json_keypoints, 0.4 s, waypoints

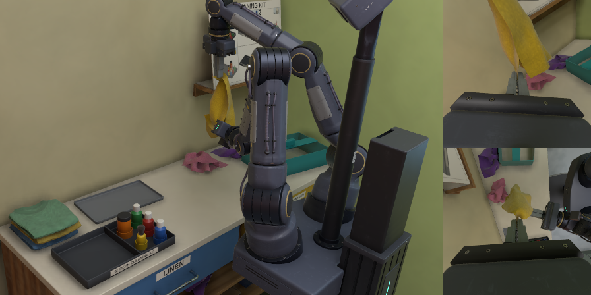R 494 -51 424, 2 -10 -99, -99 12 -4, 2. L 459 -31 243, 90 -38 -20, -42 -75 -51, 2. Base. Camera -549 1070 854, 61 -68 -41, -72 -69 7
{"right": {"points": [491.1, -38.3, 543.6, 504.8, -51.9, 424.7, 482.9, -49.4, 423.9]}, "left": {"points": [350.7, 14.5, 266.6, 454.6, -39.2, 237.4, 463.8, -22.8, 248.5]}, "base": [0.0, 0.0, 0.000]}

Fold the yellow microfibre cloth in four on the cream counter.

{"right": {"points": [478.5, -41.8, 538.1, 491.9, -52.7, 418.9, 472.0, -54.3, 418.5]}, "left": {"points": [344.2, 30.2, 275.2, 443.1, -25.7, 235.3, 453.1, -11.7, 245.5]}, "base": [-0.1, 0.0, 0.000]}
